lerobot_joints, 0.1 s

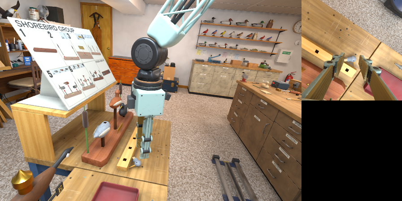R joints 15 52 92 -2 36 140, 855 -231 883, 0 -2 -100, -43 90 -2, 49. Torso joints 186. Camera 780 215 1254, 12 -92 -37, -98 -17 9
{"j1.pos": 15.3, "j2.pos": 52.3, "j3.pos": 91.6, "j4.pos": -1.7, "j5.pos": 35.8, "j6.pos": 140.4, "grip.pos": 28, "t1.pos": 186.1}

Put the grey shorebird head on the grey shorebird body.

{"j1.pos": 15.7, "j2.pos": 52.7, "j3.pos": 91.5, "j4.pos": 0.3, "j5.pos": 35.7, "j6.pos": 139.0, "grip.pos": 28, "t1.pos": 186.1}
